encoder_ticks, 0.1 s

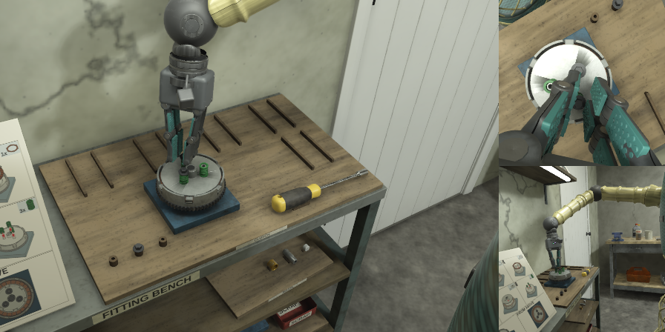R joints 105 26 57 96 116 58 110, 740 -21 129, -13 18 -97, 81 59 0, 16. Torso joints 740. Base. Camera 105 406 747, 56 -52 -65, -64 -77 6
3238,2348,2691,3135,3363,2704,3296,16,740,0,0,2048

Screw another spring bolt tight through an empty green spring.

3215,2338,2723,3107,3364,2792,3021,16,740,0,0,2048
